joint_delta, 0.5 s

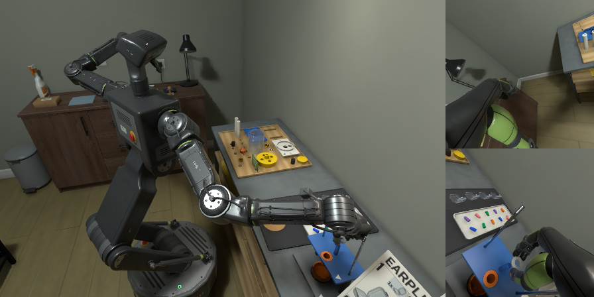R joints 128 116 -98 60 92 -80 -51, 189 -764 184, 3 -1 -100, 99 -11 3, 19, tips 15 30 124, 24 64 125, 6 64 125, -10 42 58, -22 41 52. L joints 62 114 -34 111 108 -76 7, 312 482 386, 0 0 -100, -100 0 0, 96, tips 15 12 123, 21 -106 124, 4 -106 125, -13 -107 122, -28 -104 102. Torso joints 392. Base. Camera -375 -891 815, 56 62 -55, 73 -68 -3

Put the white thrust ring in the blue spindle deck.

R509509471499508522490485t500504499i500498500m500499500r500500501l501499501 L500500499500500500500500 B500500500
